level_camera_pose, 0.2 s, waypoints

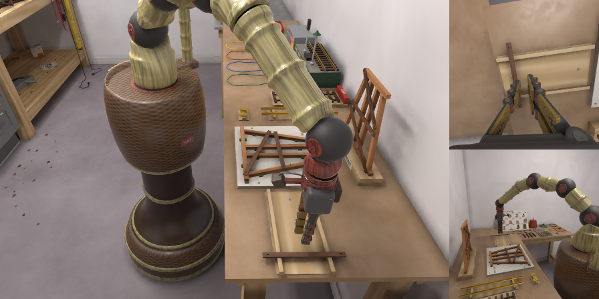R 188 621 459, 1 100 1, 9 -1 100, 17. Camera 690, 0 63 78, 100 1 0
R547655365501600501509499600017

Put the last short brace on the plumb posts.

R547657359501600500500500600017
